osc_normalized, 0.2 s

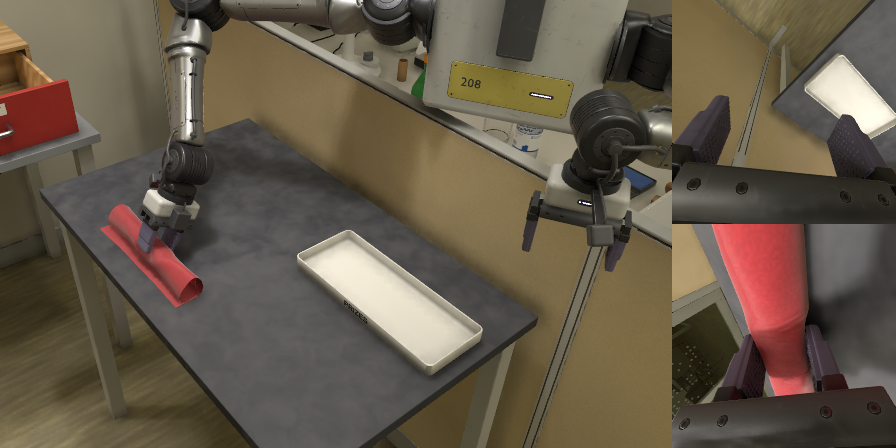R 364 -579 34, 43 -25 -87, -75 43 -50, 40. L 460 141 327, 0 0 -100, 0 -100 0, 94. Base. Camera 1221 71 876, -76 -25 -60, -34 94 4

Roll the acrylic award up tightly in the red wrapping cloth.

[0.022, -0.020, 0.010, 0.090, 0.171, -0.013, 0.54, 0.000, 0.000, 0.000, 0.000, 0.000, 0.000, -1.00, 0.000, 0.000, 0.000]
